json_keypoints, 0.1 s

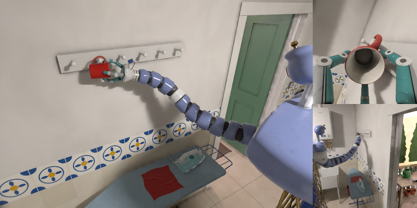R 750 574 1755, 15 95 27, 99 -13 -12, 72, tips 0 -44 146, 38 22 146, -38 22 146. Camera -167 769 2049, 77 -42 -48, -48 -88 0
{"arm": {"points": [731.9, 460.0, 1722.7, 705.1, 580.0, 1759.9, 795.5, 568.3, 1749.3], "thumb": [0.0, -44.0, 146.1], "index": [38.4, 22.0, 146.2], "middle": [-37.5, 21.6, 146.0]}}

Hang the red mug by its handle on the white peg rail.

{"arm": {"points": [747.0, 460.3, 1719.0, 727.7, 579.5, 1755.4, 803.7, 569.5, 1746.4], "thumb": [0.0, -8.6, 133.6], "index": [-0.9, -6.6, 125.3], "middle": [1.4, -4.1, 125.1]}}
